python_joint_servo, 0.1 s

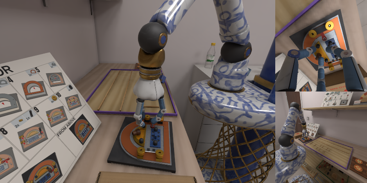R joints -30 33 9 101 -9 46 -75, 444 281 67, 3 -1 -100, -48 88 -2, 31, tips 0 -24 147, 20 12 147, -20 12 146. Torso joints 550. Base. Camera 451 669 348, 5 -90 -42, -100 -6 1
arm.servo_j([-0.520, 0.570, 0.163, 1.766, -0.157, 0.798, -1.309])
arm.gripper.move(0.031)
arm.move_thumb(0.000, -0.024, 0.147)
arm.move_index(0.020, 0.012, 0.147)
arm.move_middle(-0.020, 0.012, 0.146)
torso.move(0.550)
base.move(0.000, 0.000, 0.000)

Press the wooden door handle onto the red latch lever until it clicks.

arm.servo_j([-0.495, 0.594, 0.200, 1.729, -0.187, 0.816, -1.434])
arm.move_thumb(0.000, -0.023, 0.146)
arm.move_index(0.020, 0.012, 0.146)
